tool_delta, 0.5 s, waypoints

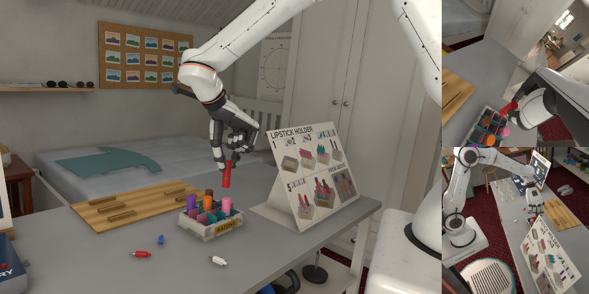R 38 257 850, 2 100 2, 73 -3 69, 7, tips 22 47 176, 22 86 178, 10 64 89, -14 61 80, -31 60 72. Base. Camera 432, 2 24 97, 100 -7 0

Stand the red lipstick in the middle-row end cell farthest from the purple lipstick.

R495497539500500501493t501509497i501491497m500500500r500500500l501499501 B500500500
